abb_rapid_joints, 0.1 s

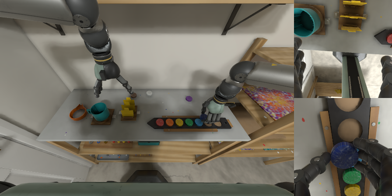R joints 120 63 -125 117 -76 8 -39, 452 -350 59, 0 1 -100, -100 0 0, 44, tips 0 -29 145, 23 25 146, 0 32 147, -23 26 146. L joints 144 29 -123 114 -69 41 -101, 462 150 256, 0 0 -100, 0 -100 0, 126, tips 0 76 145, 23 -74 147, 0 -74 147, -23 -74 147. Torso joints 702. Base. Camera 134 -1 567, 68 0 -74, 0 -100 0
T_ROB_R: MoveAbsJ [119.6,62.5,-125.1,116.9,-76.1,8.3,-38.9], vmax, fine, tool0;
T_ROB_R: g_MoveTo 43.5;
T_ROB_R: Set_thumb [0.0,-29.1,144.9];
T_ROB_R: Set_index [23.0,25.4,146.0];
T_ROB_R: Set_middle [0.0,32.1,147.2];
T_ROB_R: Set_ring [-23.0,26.0,146.4];
T_ROB_L: MoveAbsJ [144.5,28.9,-122.8,113.8,-68.6,41.1,-101.0], vmax, fine, tool0;
T_ROB_L: g_MoveTo 126.1;
T_ROB_L: Set_thumb [0.0,75.7,144.9];
T_ROB_L: Set_index [23.0,-74.0,146.6];
T_ROB_L: Set_middle [0.0,-74.0,146.6];
T_ROB_L: Set_ring [-23.0,-74.0,146.6];
Set_torso [701.6];
Set_base [0.0,0.0,0.0];

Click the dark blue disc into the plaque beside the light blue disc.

T_ROB_R: MoveAbsJ [121.1,67.4,-125.9,117.0,-78.7,7.4,-43.5], vmax, fine, tool0;
T_ROB_R: g_MoveTo 28.0;
T_ROB_R: Set_thumb [0.0,-26.8,145.0];
T_ROB_R: Set_index [23.0,25.6,145.9];
T_ROB_R: Set_middle [0.0,25.1,146.2];
T_ROB_R: Set_ring [-23.0,26.5,146.3];
T_ROB_L: MoveAbsJ [144.4,28.8,-122.9,113.7,-68.6,41.1,-101.1], vmax, fine, tool0;
Set_base [0.1,0.1,0.0];
